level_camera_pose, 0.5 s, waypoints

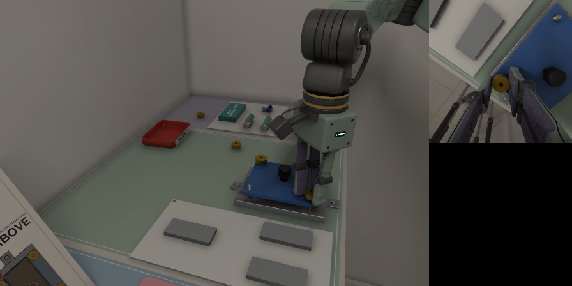R 155 325 451, 0 100 0, -33 0 95, 23. Camera 1204, -1 46 89, 100 3 0
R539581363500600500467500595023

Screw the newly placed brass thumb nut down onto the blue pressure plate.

R539581363500600500576500564020
